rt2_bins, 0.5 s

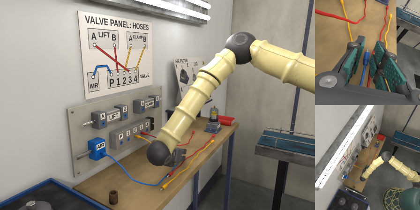R 757 -258 36, 6 -90 -42, -100 -8 2, 22. Camera 382 558 485, 50 -83 -24, -86 -51 0

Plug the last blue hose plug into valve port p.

0 131 129 122 128 128 128 252
